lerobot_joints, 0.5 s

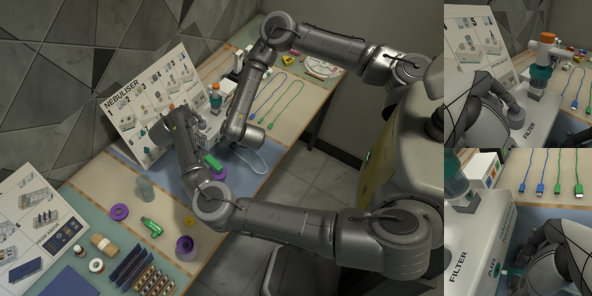R joints 85 35 -116 99 -125 71 43, 586 -180 856, 67 17 -72, -23 -88 -42, 1, tips 18 38 122, 20 62 124, 7 49 68, -11 47 60. L joints 69 14 -63 57 110 -51 -7, 661 -159 946, -50 -37 -78, -57 82 -2, 38, tips 12 -13 134, 19 -88 135, 7 -47 80, -11 -44 72. Torso joints 805. Base. Camera 331 572 1915, 19 -56 -81, -94 -35 2
{"right_j1.pos": 85.0, "right_j2.pos": 34.5, "right_j3.pos": -116.1, "right_j4.pos": 99.0, "right_j5.pos": -125.4, "right_j6.pos": 71.4, "right_j7.pos": 43.4, "right_grip.pos": 1, "right_thumb_x.pos": 17.7, "right_thumb_y.pos": 38.3, "right_thumb_z.pos": 121.6, "right_index_x.pos": 20.5, "right_index_y.pos": 61.9, "right_index_z.pos": 123.7, "right_middle_x.pos": 6.9, "right_middle_y.pos": 48.6, "right_middle_z.pos": 67.6, "right_ring_x.pos": -10.9, "right_ring_y.pos": 46.9, "right_ring_z.pos": 60.3, "left_j1.pos": 68.9, "left_j2.pos": 14.0, "left_j3.pos": -63.2, "left_j4.pos": 57.1, "left_j5.pos": 109.7, "left_j6.pos": -50.9, "left_j7.pos": -6.8, "left_grip.pos": 37, "left_thumb_x.pos": 12.5, "left_thumb_y.pos": -13.3, "left_thumb_z.pos": 133.8, "left_index_x.pos": 18.6, "left_index_y.pos": -87.8, "left_index_z.pos": 135.0, "left_middle_x.pos": 6.6, "left_middle_y.pos": -46.9, "left_middle_z.pos": 80.2, "left_ring_x.pos": -10.7, "left_ring_y.pos": -43.7, "left_ring_z.pos": 71.6, "t1.pos": 804.9, "forward.pos": 0.0, "left.pos": 0.0, "turn_left.pos": 0.0}

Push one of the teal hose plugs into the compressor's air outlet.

{"right_j1.pos": 85.0, "right_j2.pos": 34.8, "right_j3.pos": -116.1, "right_j4.pos": 98.5, "right_j5.pos": -125.2, "right_j6.pos": 70.9, "right_j7.pos": 42.6, "right_grip.pos": 0, "right_thumb_x.pos": 18.6, "right_thumb_y.pos": 51.5, "right_thumb_z.pos": 116.7, "right_index_x.pos": 21.9, "right_index_y.pos": 48.8, "right_index_z.pos": 117.0, "right_middle_x.pos": 6.9, "right_middle_y.pos": 48.0, "right_middle_z.pos": 67.9, "right_ring_x.pos": -10.8, "right_ring_y.pos": 46.2, "right_ring_z.pos": 60.6, "left_j1.pos": 68.9, "left_j2.pos": 13.1, "left_j3.pos": -63.7, "left_j4.pos": 55.5, "left_j5.pos": 109.5, "left_j6.pos": -51.7, "left_j7.pos": -7.0, "left_grip.pos": 37, "left_thumb_x.pos": 12.8, "left_thumb_y.pos": -13.4, "left_thumb_z.pos": 133.8, "left_index_x.pos": 15.1, "left_index_y.pos": -88.9, "left_index_z.pos": 135.2, "left_middle_x.pos": 6.8, "left_middle_y.pos": -47.0, "left_middle_z.pos": 80.6, "left_ring_x.pos": -10.6, "left_ring_y.pos": -43.7, "left_ring_z.pos": 72.1, "t1.pos": 803.8, "forward.pos": -0.1, "left.pos": 0.0, "turn_left.pos": 0.0}
